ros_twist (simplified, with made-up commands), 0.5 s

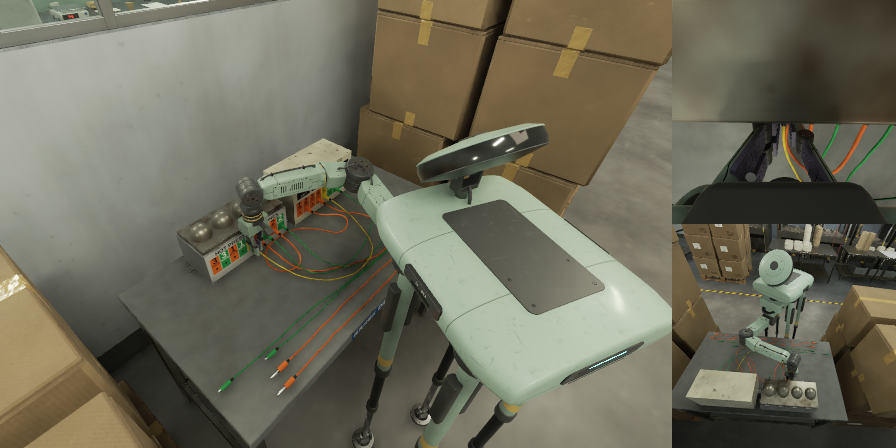R 566 422 62, 4 2 -100, 50 -87 0, 11. Base. Camera -331 499 952, 69 -28 -67, -36 -93 3

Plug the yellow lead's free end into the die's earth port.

twist: {linear: {x: 0.007, y: 0.003, z: 0.000}, angular: {x: 0.00, y: 0.00, z: 0.00}}
gripper: {position: 0.000}
cmd_vel: {linear: {x: 0.000, y: 0.000}, angular: {z: 0.000}}
